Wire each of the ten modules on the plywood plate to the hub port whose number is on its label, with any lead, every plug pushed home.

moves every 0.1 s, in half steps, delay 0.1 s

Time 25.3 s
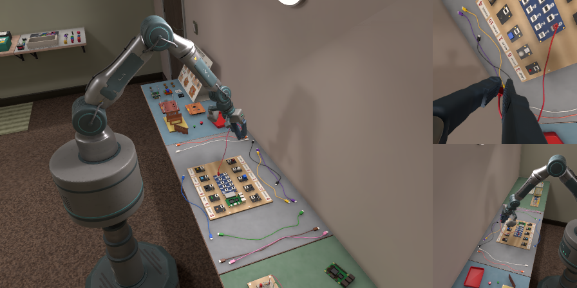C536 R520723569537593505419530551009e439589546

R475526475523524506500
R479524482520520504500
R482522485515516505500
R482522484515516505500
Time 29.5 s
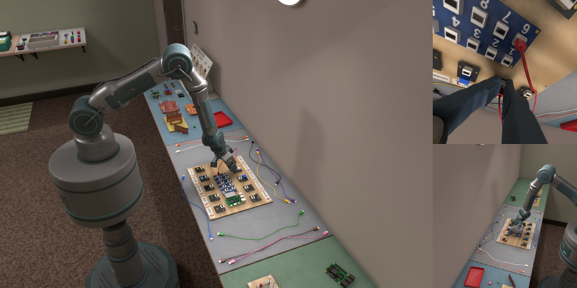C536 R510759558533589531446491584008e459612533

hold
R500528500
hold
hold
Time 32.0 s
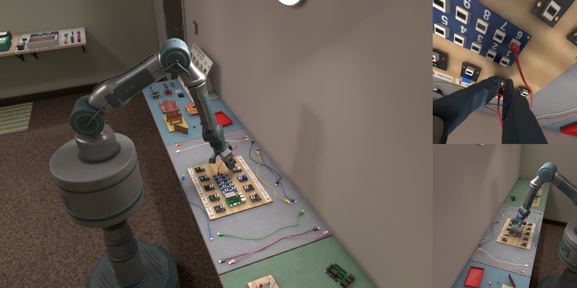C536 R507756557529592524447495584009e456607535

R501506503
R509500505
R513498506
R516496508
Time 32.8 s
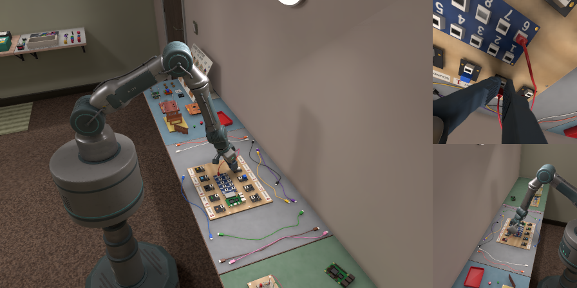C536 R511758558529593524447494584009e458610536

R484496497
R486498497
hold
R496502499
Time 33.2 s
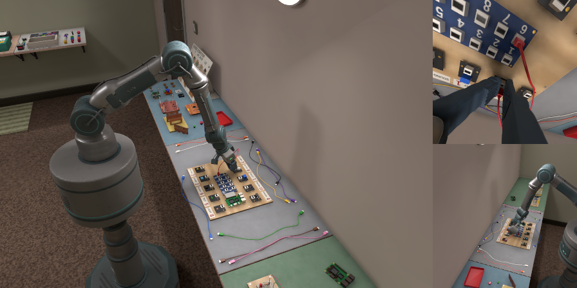C536 R510758558529593524447494584009e457610536

R498504499
R496504499
R496502499
R497502503
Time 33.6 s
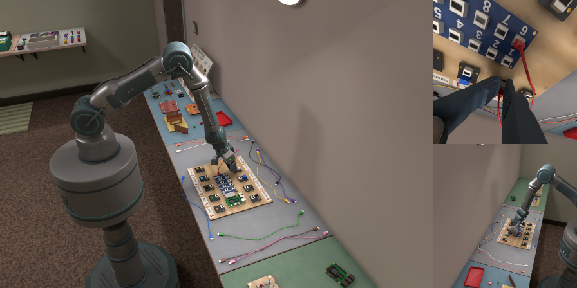C536 R510759557529593524447494584009e458610536

R498504506500500500490
R498508506
R497512501
R498516499504500501500
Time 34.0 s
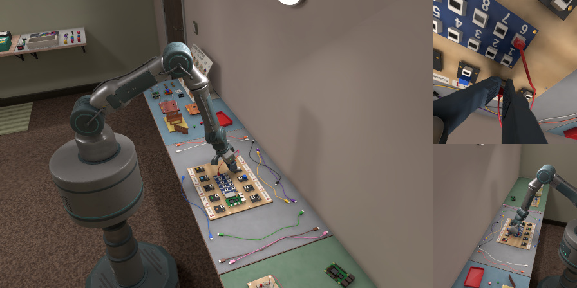C536 R510759558529593524447495585009e458611536

R498520499507500504500
R499522497507500504500
R499520497
R501518498
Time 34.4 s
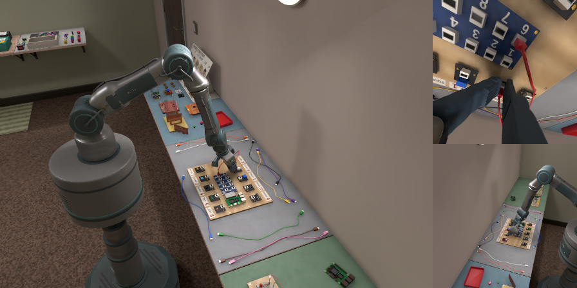C536 R510760558528592529446490584008e459613534

hold
hold
R498510499
R496502501497502503510
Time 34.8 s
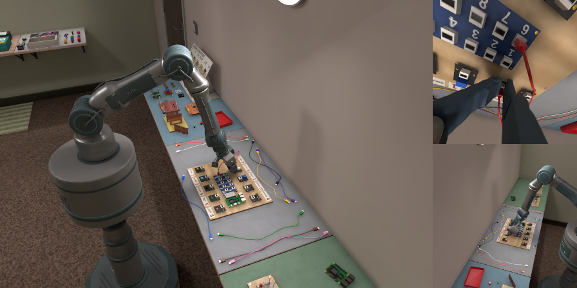C536 R510760558528591529446490584008e459613534

R496498501497502501508
R495498503
R495498503500500500500
hold
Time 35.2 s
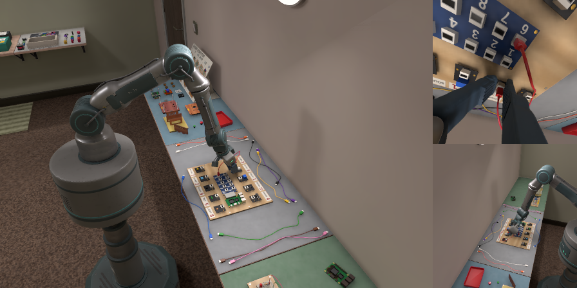C536 R510760558528592528447490584016e459612534

R492490499
R488480498
R485464495
R479450493500500500505
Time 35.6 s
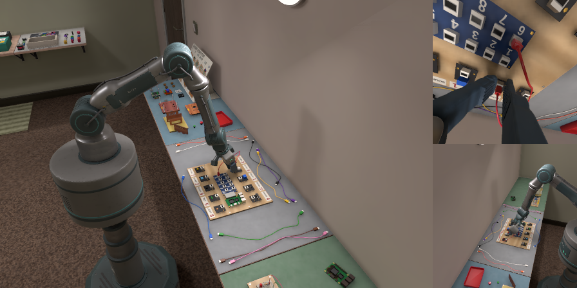C536 R509758558528592528447490584016e458610534

R479432489504506506500
R479422482511514510500
R477418469518522516500
R471422454521526520500
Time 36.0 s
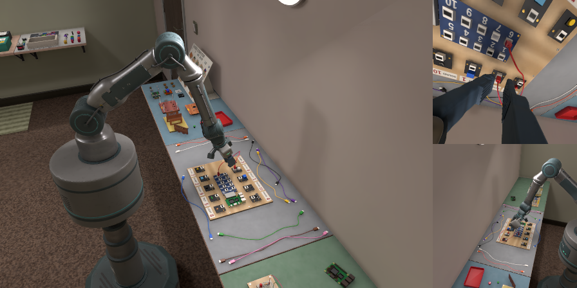C536 R505745555525592531453484587021e452600531

R470428446522526522500
R469438441522526522500
R472448438522526522500
R474454434520528522500
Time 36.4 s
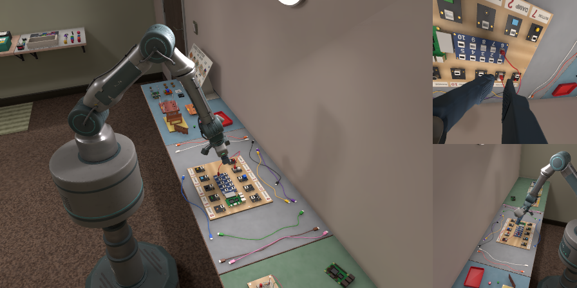C536 R500731544519589541472465590021e445590520

R474460434522528522500
R472462434523526520500
R474466432523526520500
R475468430521526520500
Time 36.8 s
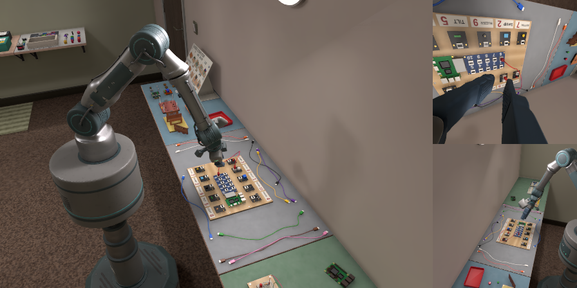C536 R495724531515585551495449586021e440586508

R475474430520526522500
R475478430520526522500
R477480431522526522500
R477480431523528520500
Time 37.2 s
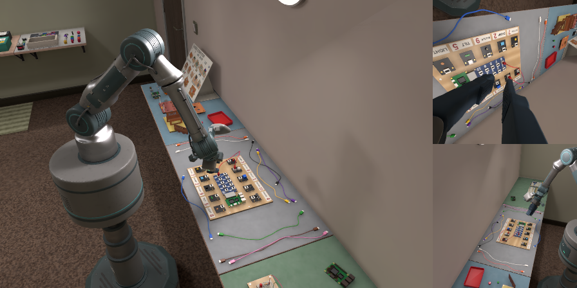C536 R491719517513579561519438576021e437586496

R477484431523528520500
R478488434521526520500
R480490434521526520500
R479492436521526520500
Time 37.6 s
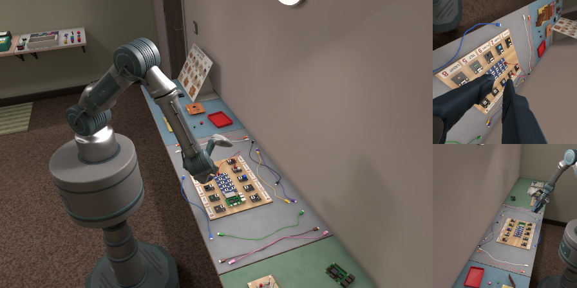C536 R487716503515570570541432560021e434589483

R479496438520526522500
R481500443520526522500
R485504451521524520500
R488506460518522516500
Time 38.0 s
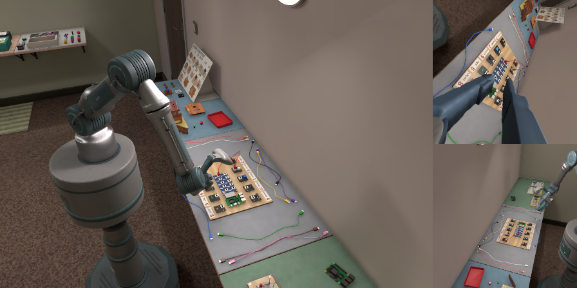C536 R483716490518562576561432541021e432594472

R491508472515518513500
R493508483511516510500
R495510490508512507500
R497508497505506504500
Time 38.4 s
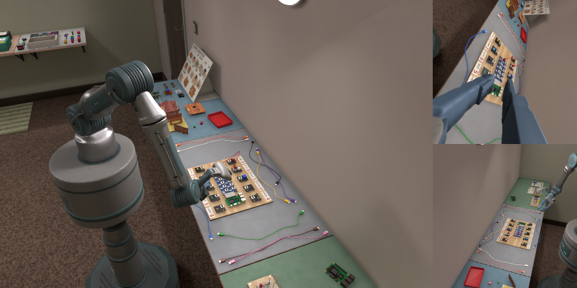C536 R482718485523556580571435525021e431599465

R498504499503502503500
hold
hold
hold
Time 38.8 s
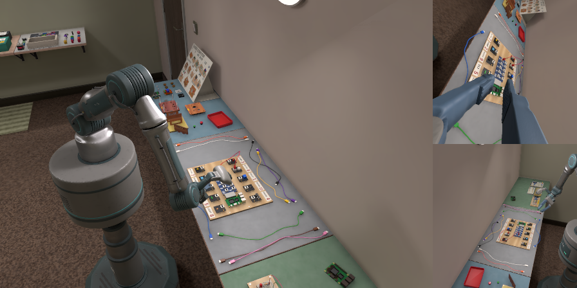C536 R482719485523555580573436523021e432601464

B501502500
B505509500
B511519500
B517530500
B523539500
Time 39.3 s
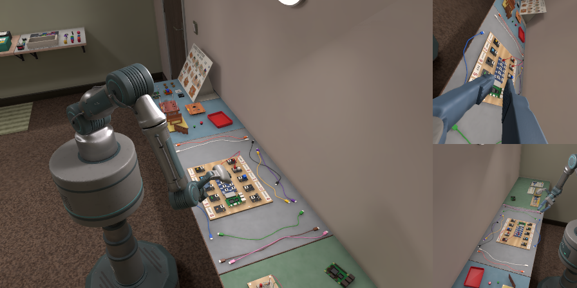C536 R481719487523555581573436523021e431601467

B527547500
B531553499
R499498502 B534559499
B536562500
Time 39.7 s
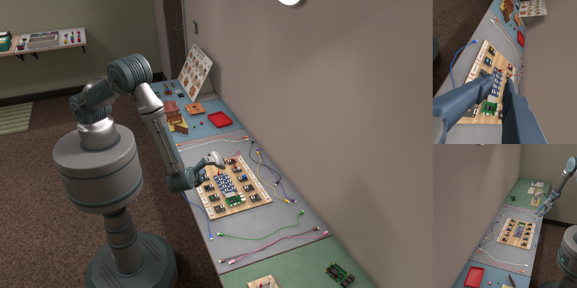C536 R477719508523555580573436523021e426601487

B536563500
B536562500
B535560500
B532556500
